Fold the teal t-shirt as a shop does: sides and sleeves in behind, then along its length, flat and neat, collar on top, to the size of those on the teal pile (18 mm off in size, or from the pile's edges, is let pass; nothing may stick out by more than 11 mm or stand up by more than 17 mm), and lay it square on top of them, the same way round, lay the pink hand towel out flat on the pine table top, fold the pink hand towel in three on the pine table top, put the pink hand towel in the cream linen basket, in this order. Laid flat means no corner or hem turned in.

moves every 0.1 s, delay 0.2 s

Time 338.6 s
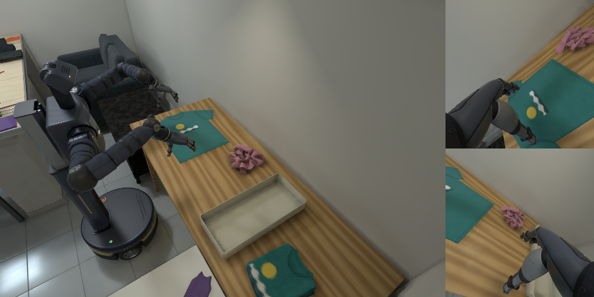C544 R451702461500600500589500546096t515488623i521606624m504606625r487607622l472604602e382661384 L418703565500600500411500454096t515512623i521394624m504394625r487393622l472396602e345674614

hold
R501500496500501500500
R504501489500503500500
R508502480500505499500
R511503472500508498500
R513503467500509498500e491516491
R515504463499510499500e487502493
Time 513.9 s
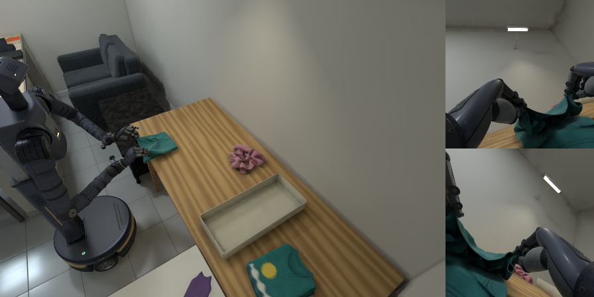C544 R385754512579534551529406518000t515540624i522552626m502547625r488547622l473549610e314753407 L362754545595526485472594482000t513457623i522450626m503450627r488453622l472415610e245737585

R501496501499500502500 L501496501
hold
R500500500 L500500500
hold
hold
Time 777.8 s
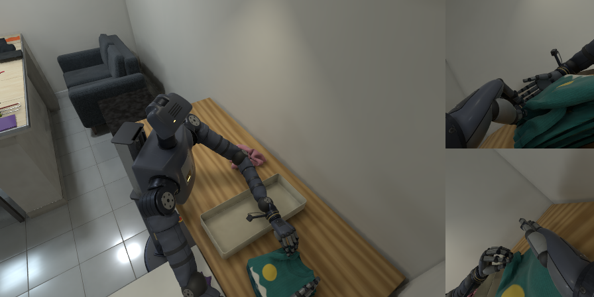C544 R568747336498496600600492502028t556604575i527644597m505650607r482645597l460623585e476742324 L571749358532562428476579556001t515465626i522448626m504449627r487453622l473451609e525737483

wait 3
Lm499514492
hold
hold
L499500501
L498500503501500501500
L498500505502500501500e509489508
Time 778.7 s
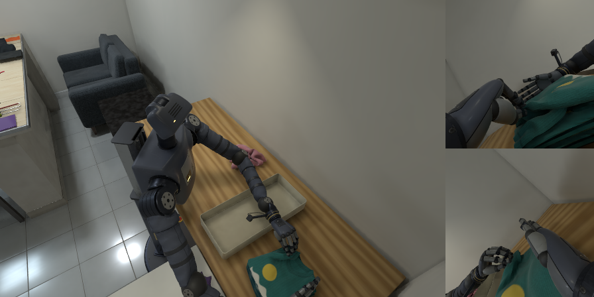C544 R568747336498496600600492502028t556604575i527644597m505650607r482645597l460623585e476742324 L571749358532561428476579556000t515464625i521450626m506449627r487453622l473451609e525736483

L498499506502500501500
L498499507502500501500
L498499508503500501500
L497499507503500501500
L497500507503500501500
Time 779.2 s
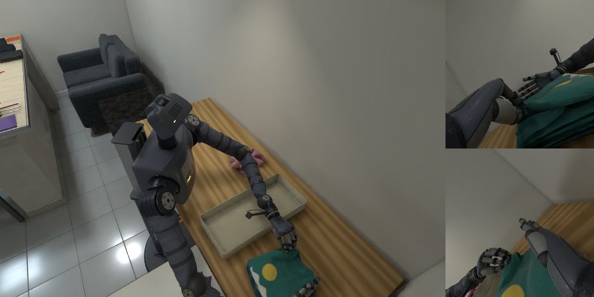C544 R568747336498496600600493502028t556604575i527644597m505650607r482645597l460623585e476742324 L569749362531565430474576559000t515464625i521450626m506449627r487453622l473451609e528732486

L497500506503500501500
L499500506503500502500
L498501506504501502500
L498502505505501502500
L499504505506500503500
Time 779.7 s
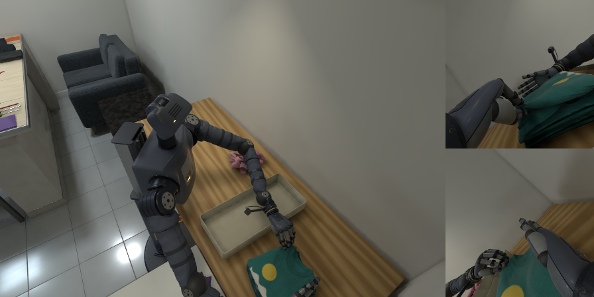C544 R568747336498496600600493502028t556604575i527644597m505650607r482645597l460623585e476742324 L568749365529569434472572563000t515464625i521450626m506449627r487453622l473451609e533725490

L499505504505500502500
L500504503504500501500
L500503503503500501500
L500501502502500501500
hold
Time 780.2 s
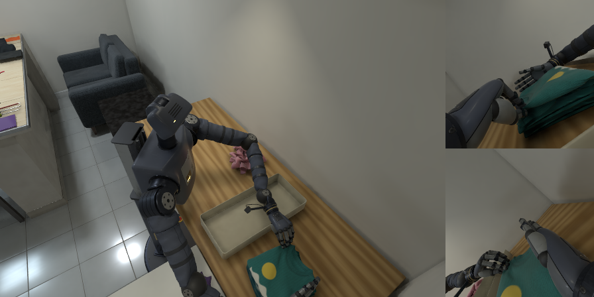C544 R568747336498496600600493502028t556604575i527644597m505650607r482645597l460623585e476742324 L567752368526576440470565570000t515464625i521450626m506449627r487453622l473451609e537716491

L499500500
hold
hold
hold
L499499499
L499499498
